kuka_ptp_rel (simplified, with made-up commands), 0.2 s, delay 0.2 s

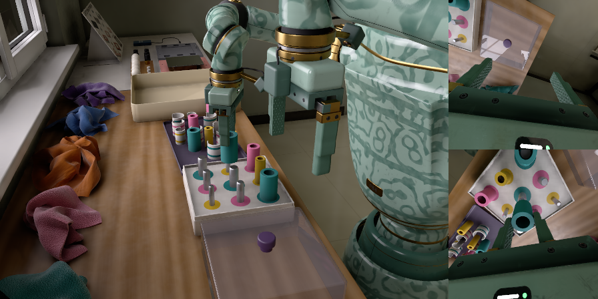R joints 123 27 -95 101 -111 109 -107, 512 -92 173, 0 -1 -100, 58 81 -1, 38. L joints 141 41 -99 91 163 -130 98, 528 229 309, 0 0 -100, 0 100 0, 110. Torso joints 182. Base. Camera 774 638 552, -29 -83 -47, -94 34 -2

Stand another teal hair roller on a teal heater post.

R: PTP_REL {A1 -0.82, A2 0.00, A3 -0.24, A4 0.50, A5 -0.47, A6 -0.78, A7 0.83}
R: GRIP(31.2)
